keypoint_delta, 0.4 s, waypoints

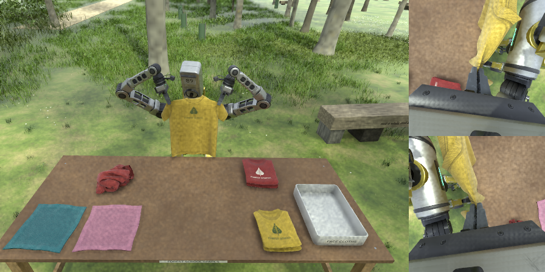R -200 673 1407, 36 93 -11, -1 -11 -99, 3. L 106 672 1409, -36 93 -12, -3 11 99, 3. Base. Camera 1803, 1 54 84, 100 -2 0

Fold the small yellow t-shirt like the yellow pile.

R503533510494502504494504513 L498533509505502506504504514 B500500500
